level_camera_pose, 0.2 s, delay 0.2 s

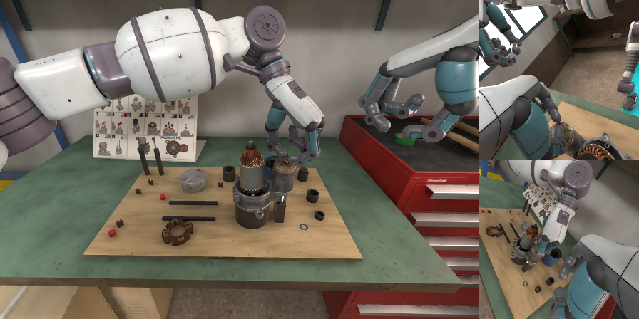R 248 140 309, 0 100 0, -52 0 86, 7, tips 24 39 134, 26 78 136, 9 54 93. L 104 238 393, -6 100 0, -79 -5 61, 0, tips 24 -44 133, 28 -72 135, 9 -54 81. Base. Camera 437, 0 52 86, 100 0 0
R562535327500600500448500586007t500500500i500500500m500500500 L526560348494600500421495561000t500500500i500500500m500500500 B500500500

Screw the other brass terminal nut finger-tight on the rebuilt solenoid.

L526560348493600500415494553000t500501500i500499500m500500501
